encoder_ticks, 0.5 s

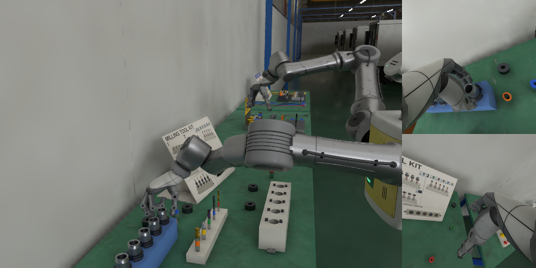R joints 46 132 -44 123 89 -65 71, 432 -625 330, -1 0 -100, 66 -75 -1, 104, tips 9 -10 133, 25 112 135, 7 113 135, -11 113 131. L joints 99 30 -102 84 65 -63 97, 775 -1 108, 0 0 -100, -99 -17 0, 46, tips 14 -20 134, 25 -82 135, 7 -81 135, -11 -43 71. Torso joints 686. Base. Camera 553 1002 627, 9 -96 -25, -100 -9 -2
2566,3550,1550,3443,3055,1306,2860,104,9,-10,133,25,112,135,7,113,135,-11,113,131,3178,2389,885,3009,2788,1335,3148,46,14,-20,134,25,-82,135,7,-81,135,-11,-43,71,686,0,0,2048

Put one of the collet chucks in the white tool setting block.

2566,3551,1550,3443,3055,1306,2860,104,9,-10,133,25,112,135,7,113,135,-11,113,131,3178,2386,886,3005,2789,1335,3147,30,16,-29,134,25,-72,135,7,-72,135,-11,-43,71,686,0,0,2048
